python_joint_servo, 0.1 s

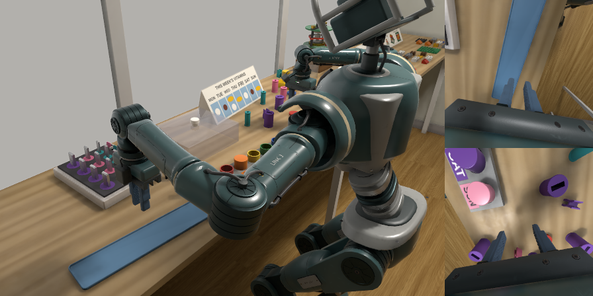R joints 81 72 -79 117 -92 94 -45, 392 -324 97, 0 -1 -100, 100 -1 0, 56. L joints 88 103 -78 109 -86 99 -84, 299 520 152, 1 0 -100, -100 2 -1, 21. Torso joints 308. Base. Camera -292 900 685, 58 -65 -50, -74 -67 0
right.servo_j([1.409, 1.256, -1.377, 2.035, -1.601, 1.632, -0.792])
right.gripper.move(0.056)
left.servo_j([1.534, 1.792, -1.355, 1.905, -1.504, 1.731, -1.470])
left.gripper.move(0.021)
torso.move(0.308)
base.move(0.000, 0.000, 0.000)

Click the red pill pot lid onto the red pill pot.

right.servo_j([1.399, 1.257, -1.369, 1.865, -1.615, 1.625, -0.963])
